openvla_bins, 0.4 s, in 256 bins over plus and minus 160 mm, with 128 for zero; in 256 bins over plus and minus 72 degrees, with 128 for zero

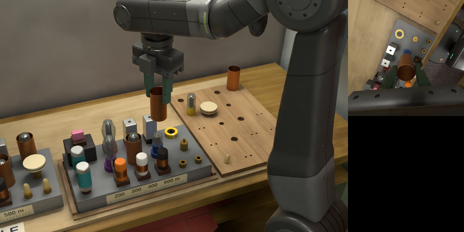R -36 -49 994, -1 80 59, 79 37 -49, 39. Base. Camera 1575, 1 -81 -59

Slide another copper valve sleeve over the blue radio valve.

125 179 159 128 128 128 66 128 128 128
